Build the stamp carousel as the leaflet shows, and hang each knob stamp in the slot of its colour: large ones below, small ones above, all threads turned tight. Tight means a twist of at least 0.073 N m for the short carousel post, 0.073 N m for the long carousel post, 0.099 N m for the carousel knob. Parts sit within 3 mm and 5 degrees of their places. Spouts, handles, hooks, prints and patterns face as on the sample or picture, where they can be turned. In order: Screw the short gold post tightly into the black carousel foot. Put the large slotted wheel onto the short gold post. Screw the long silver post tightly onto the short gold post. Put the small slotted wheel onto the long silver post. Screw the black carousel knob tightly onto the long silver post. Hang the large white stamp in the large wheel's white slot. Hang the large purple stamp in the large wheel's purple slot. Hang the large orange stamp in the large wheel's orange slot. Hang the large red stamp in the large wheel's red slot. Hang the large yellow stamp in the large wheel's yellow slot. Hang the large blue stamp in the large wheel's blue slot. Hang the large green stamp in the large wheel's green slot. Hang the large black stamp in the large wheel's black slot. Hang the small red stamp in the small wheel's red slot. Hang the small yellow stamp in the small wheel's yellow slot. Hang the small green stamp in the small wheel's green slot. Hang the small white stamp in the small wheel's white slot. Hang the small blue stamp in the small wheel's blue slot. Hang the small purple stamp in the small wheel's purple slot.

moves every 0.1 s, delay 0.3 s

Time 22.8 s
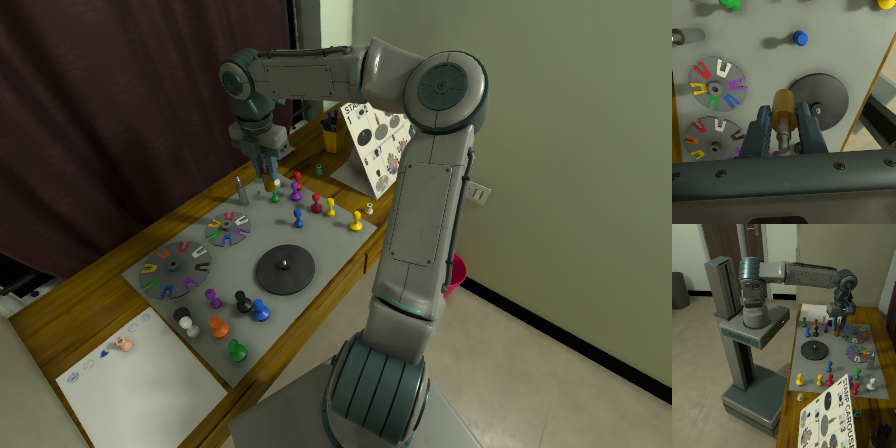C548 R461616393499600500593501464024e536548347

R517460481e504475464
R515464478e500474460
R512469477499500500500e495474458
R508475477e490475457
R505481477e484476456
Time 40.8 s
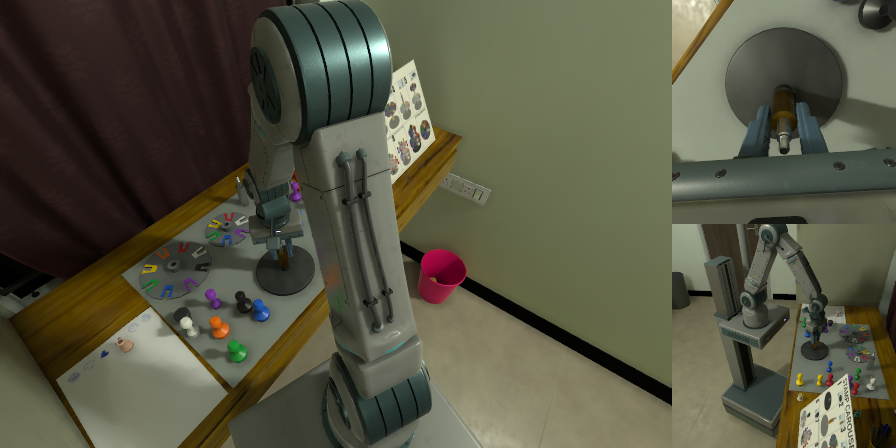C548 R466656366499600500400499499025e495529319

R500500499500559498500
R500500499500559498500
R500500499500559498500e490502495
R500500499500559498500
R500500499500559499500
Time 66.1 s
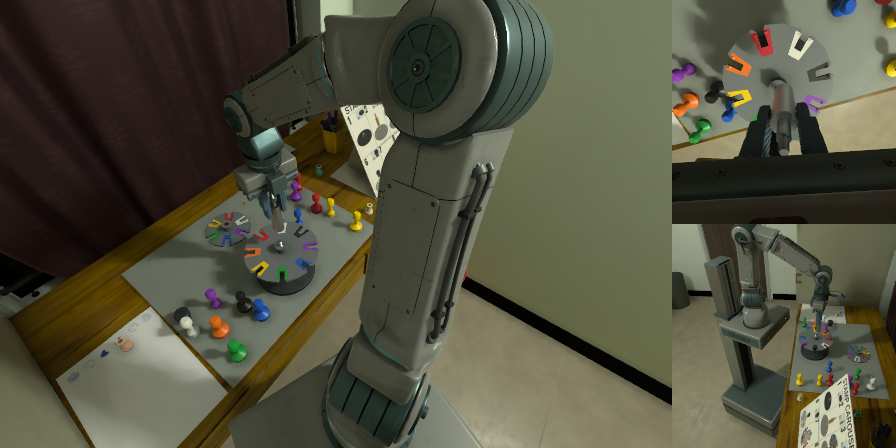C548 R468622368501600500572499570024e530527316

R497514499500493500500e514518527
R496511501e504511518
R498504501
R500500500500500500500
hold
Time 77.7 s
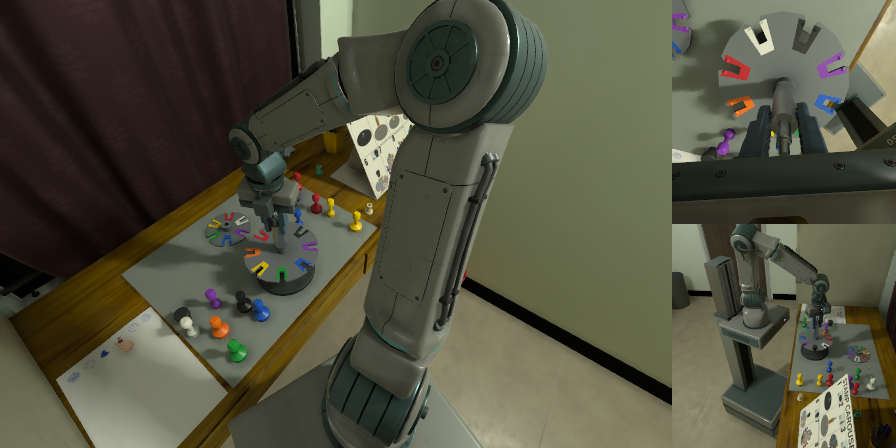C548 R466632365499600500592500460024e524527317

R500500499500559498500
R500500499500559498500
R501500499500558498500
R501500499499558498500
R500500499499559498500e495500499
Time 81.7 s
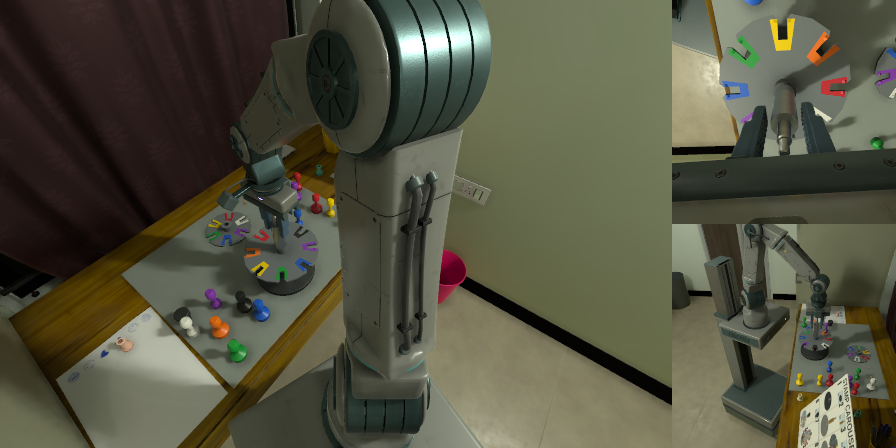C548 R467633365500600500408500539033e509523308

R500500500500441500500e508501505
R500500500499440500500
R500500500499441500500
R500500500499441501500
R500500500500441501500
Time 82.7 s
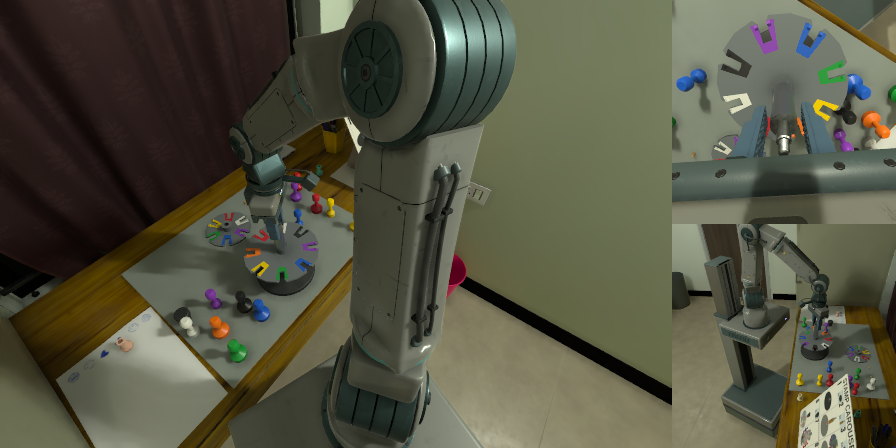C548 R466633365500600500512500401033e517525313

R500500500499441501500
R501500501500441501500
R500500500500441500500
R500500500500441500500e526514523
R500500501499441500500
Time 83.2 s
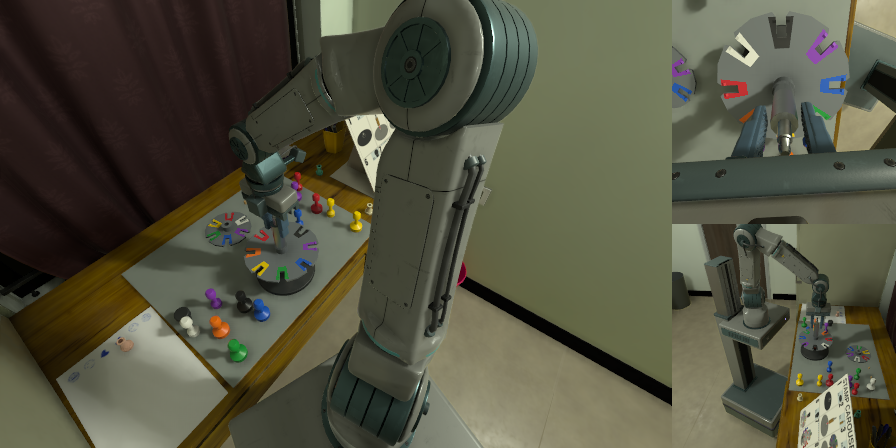C548 R466633365500600500592500461033e525527318

R501500500499441501500
R500500500500441501500
R499500500500450500500
R500500500500471500500
R499500500
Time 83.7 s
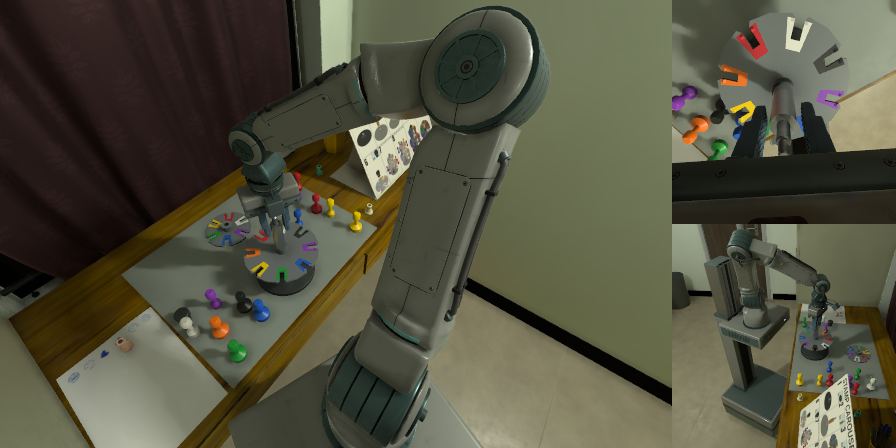C548 R467633365500600500580500561033e539537331

hold
hold
hold
R500500500500500500489
hold
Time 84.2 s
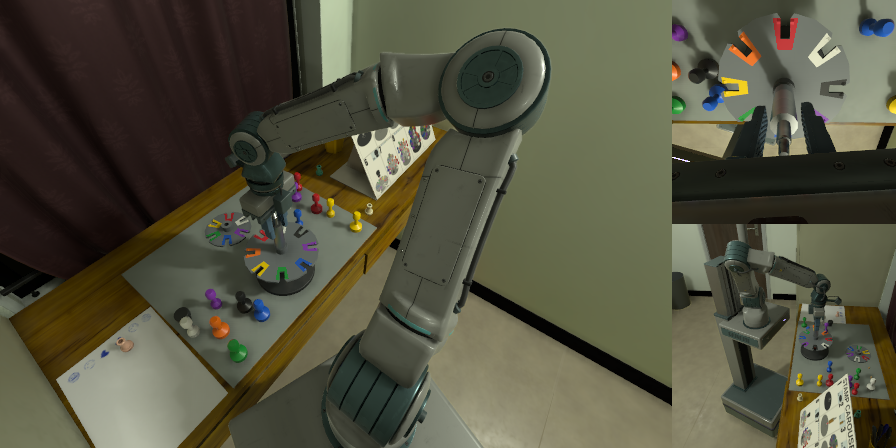C548 R466633365500600500553500585033e542540335

hold
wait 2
R500500500500500500497
R500500500500509500500e502502501
R500500500500530500500e497497496
R500500500500549500500
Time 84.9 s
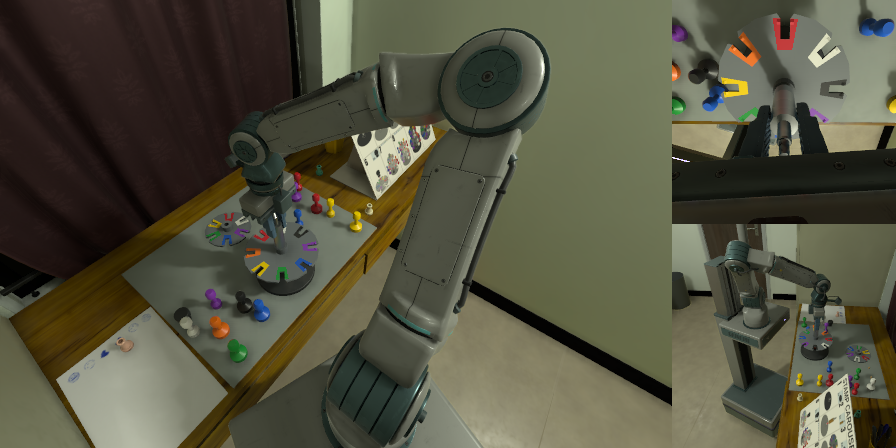C548 R466633365500600500553500585024e542540335

R500500499500558499500e475475474
R500500499500559499500
R500500499500559499500
R500500499500559499500
R500500499500559499500
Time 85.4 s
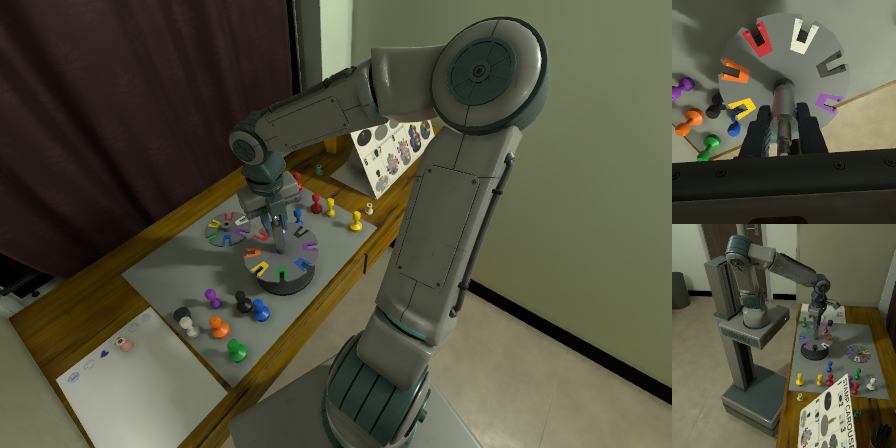C548 R466633365500600500595500532024e534533326

R500500499500559499500
R500500499500559499500
R500500499500559499500
R500500499500559498500
R500500499500559498500
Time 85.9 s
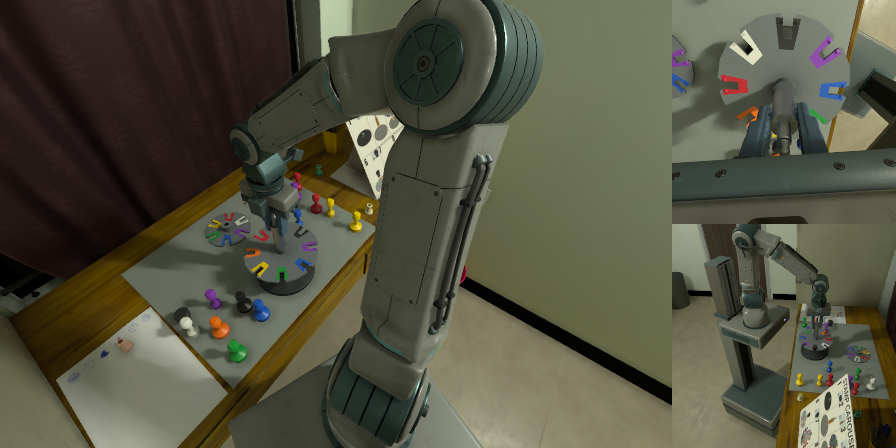C548 R466633365499600500575501434024e521526316

R500500499500558499500
R500500499499558499500
R500500500499559499500
R500500499499559499500
R500500499499559499500
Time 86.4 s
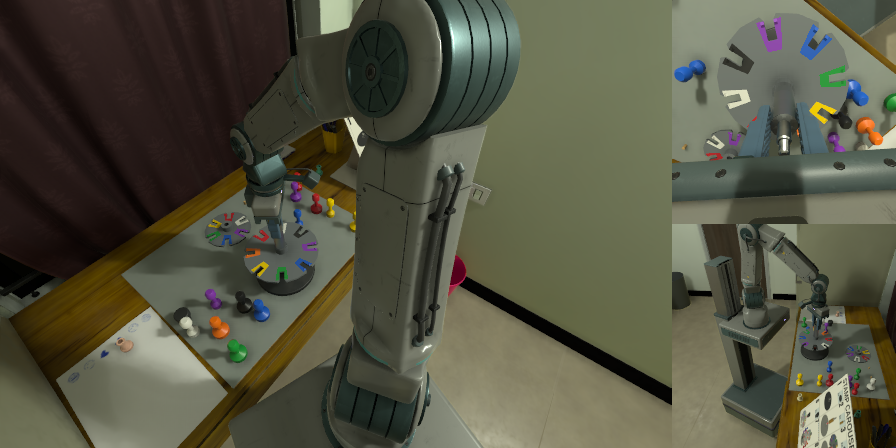C548 R466633365499600501480500402024e514524310

R500500500499559499500e496500501
R500500500499559499500
R500500500499559499500
R500500500499559499500
R500500500499559499500
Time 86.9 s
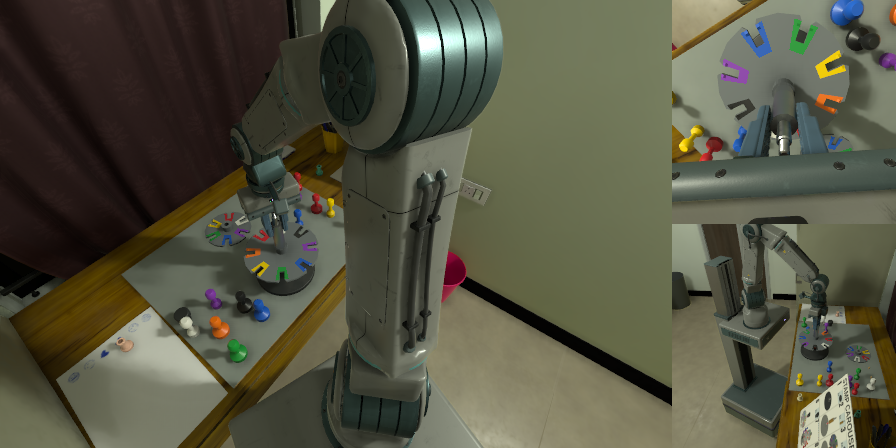C548 R466633365499600501405499468024e511523308

R500500500499559499500
R500500499499559499500
R500500499499559499500
R501500499499559499500
R501500499499559499500
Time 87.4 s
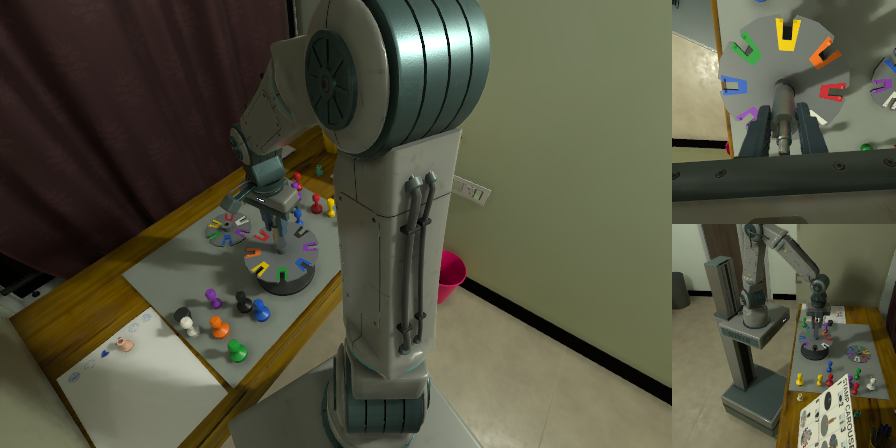C548 R466633366499600501425499566024e508523307

R501500499499557499500
R501500499499552499500e500501502
R501500499499545499500
R501500499499536500500
R501500499499528499500
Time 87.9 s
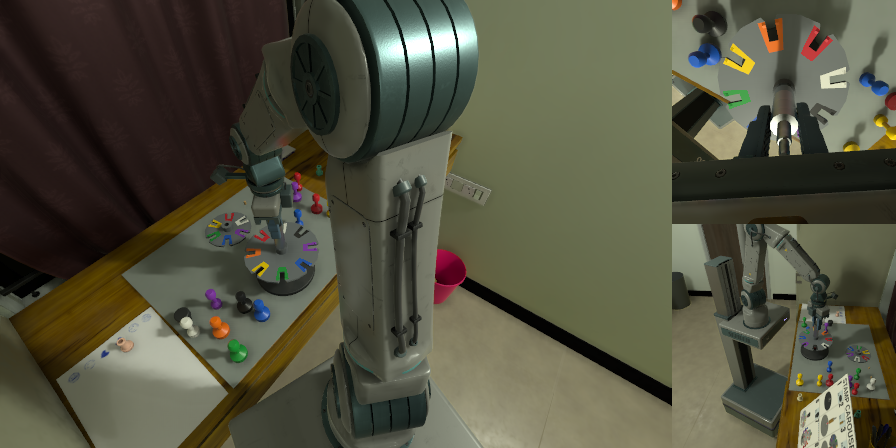C548 R466633365500600501517499598024e507523306

R500500499499521499500
R501500499499516500506
R500500499500509500500
hold
hold
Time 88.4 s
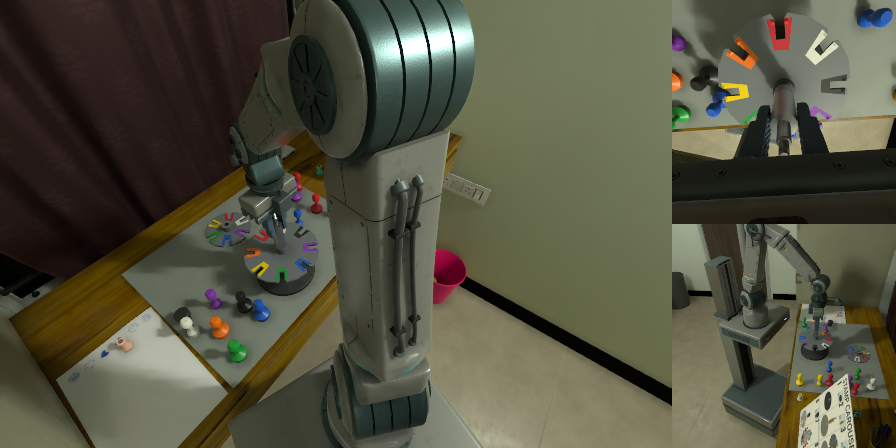C548 R466633365500600500565500576025e506523306

hold
hold
R501500499499501500518
hold
hold
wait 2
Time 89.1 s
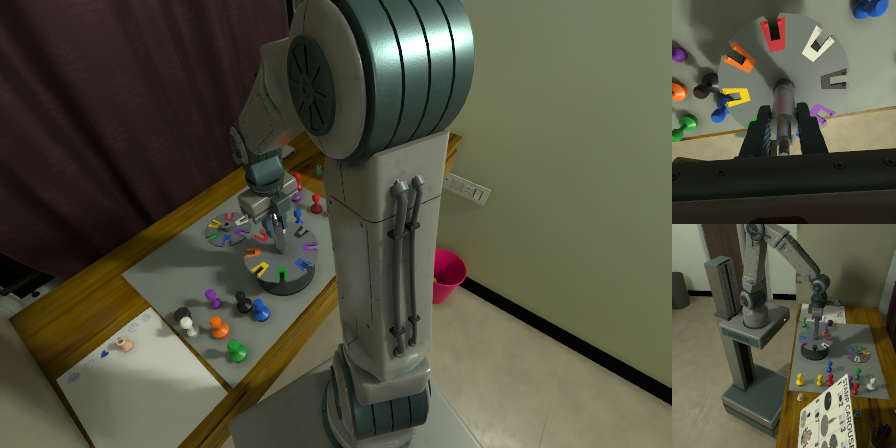C548 R467633365500600500568500574042e506523306

hold
R500492500
R500483500
R499473500501500500500
R499469501501499500508
R495476505500497500500
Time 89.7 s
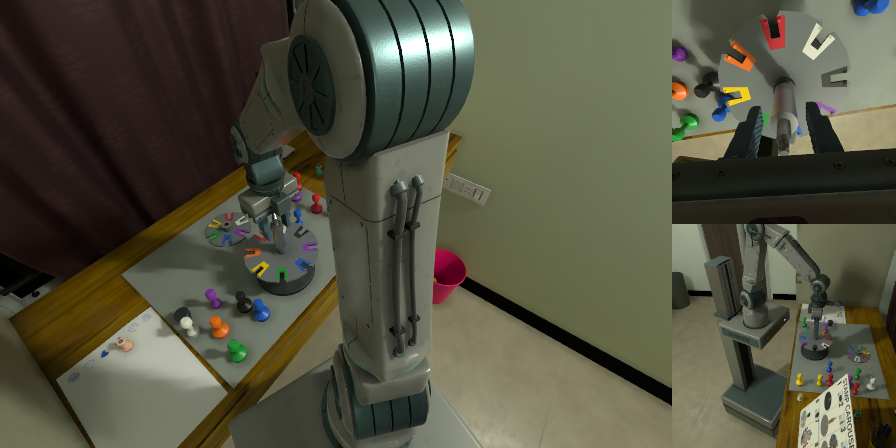C548 R467631365500600500568500573042e507522304

R489491509499496499500
R478509518500493499500
R469522525500489500500
R463532530500487500500
R460537532500486500500
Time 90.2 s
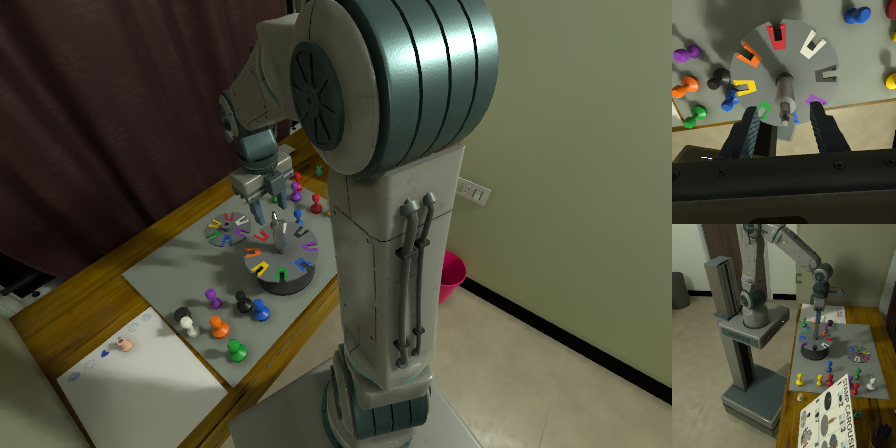C548 R463621368501600500565500576050e506523305

R459540532500485501500e477529554
R459540532500485501500e477534552
R460541533500485501500
R460541533501485501500
R461539531501486500500
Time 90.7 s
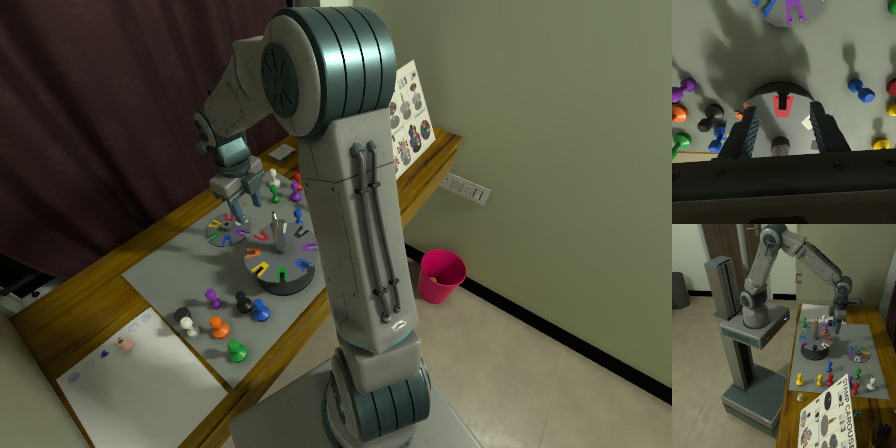C548 R444638383500600500545500589050e495536332

R465535528501487500500
R474527521501490501500
R484517514501494501500
R492507507
R497502503500499500500
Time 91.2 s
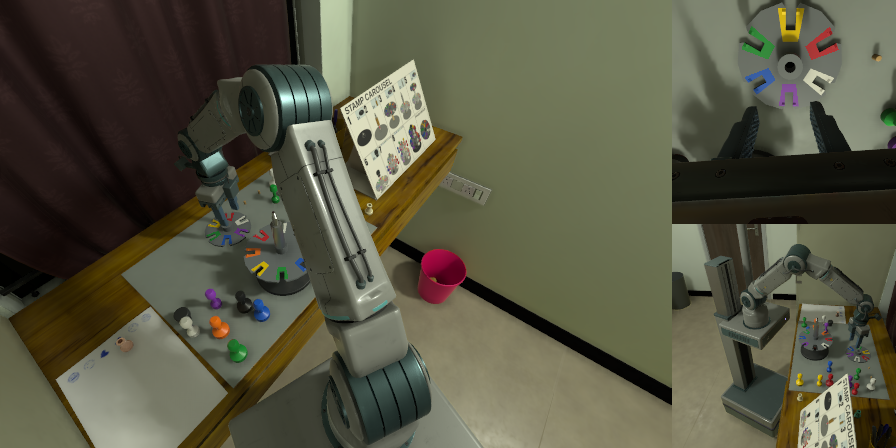C548 R425658398501600500522500598050e481555349

hold
hold
hold
hold
R499507499
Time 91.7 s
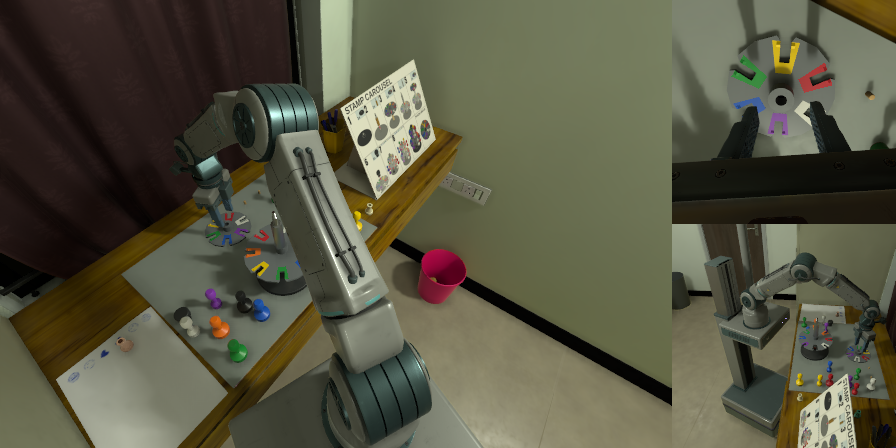C548 R422661401500600500518500598050e479558351

R498515498e499507505
R498520498
R499520499500500501500
R500516499
R500511500
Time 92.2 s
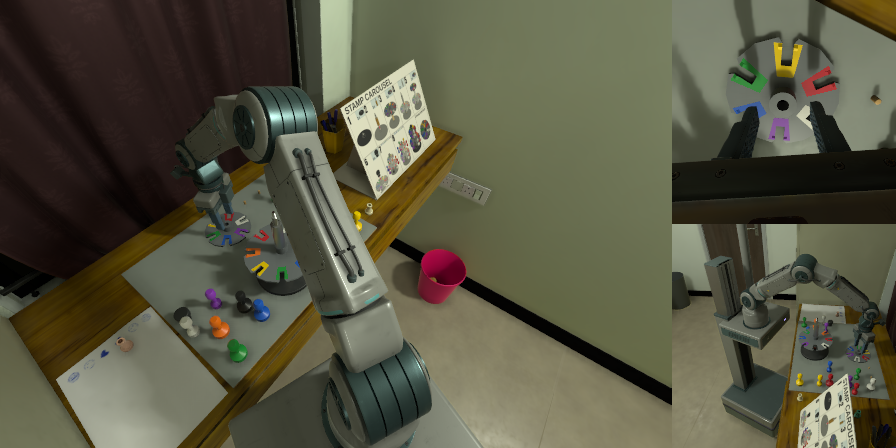C548 R421666401500600500518500598050e478561353

R500505500
R500503500
hold
hold
R500499500500500500472
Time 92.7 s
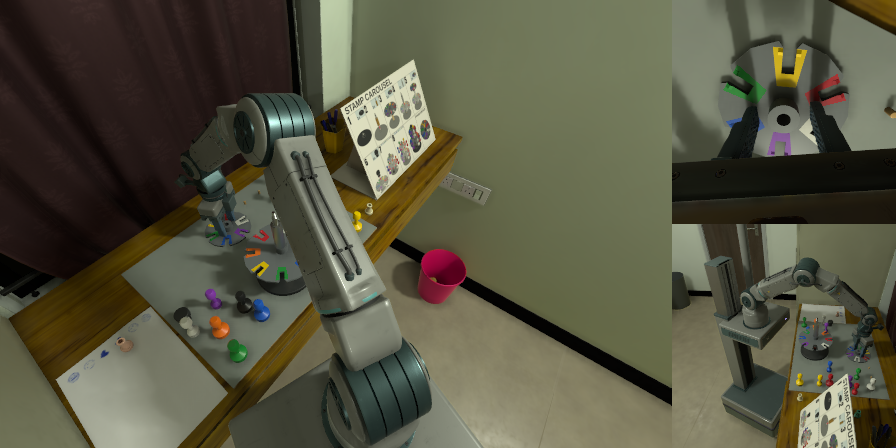C548 R421671400499600500518500598050e478563354

hold
hold
hold
hold
hold
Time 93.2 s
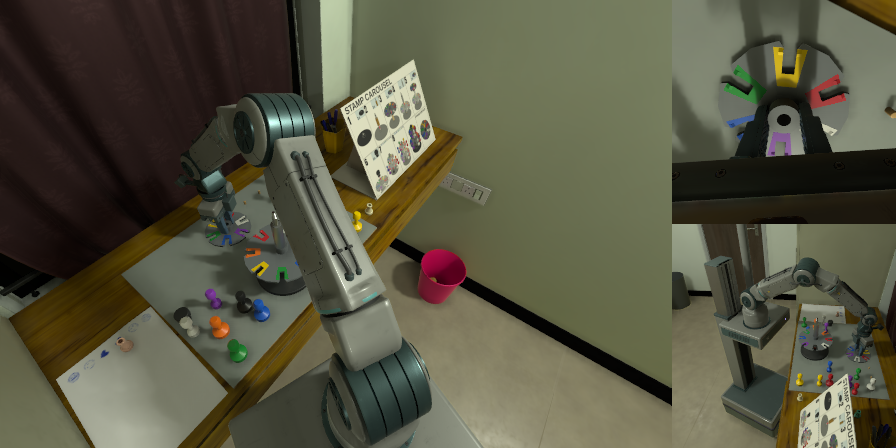C548 R421671400499600500518500598029e477563354

R501491500500500500490
R502480499
R509463493500503500500
R517451486500505500500e520464479
R524443480500506500500e526458472
R528442477500506500500e528458467
R530443476500507499500e528459462
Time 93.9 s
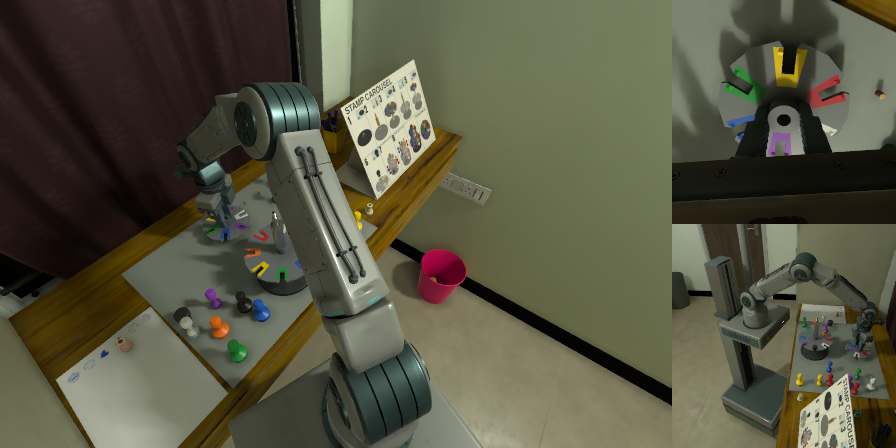C548 R426655397499600501522500597028e482554348

R531443475499507499500
R533444474499506499500
R534446473499506500500
R537449471500507500500
R540455469500507500500
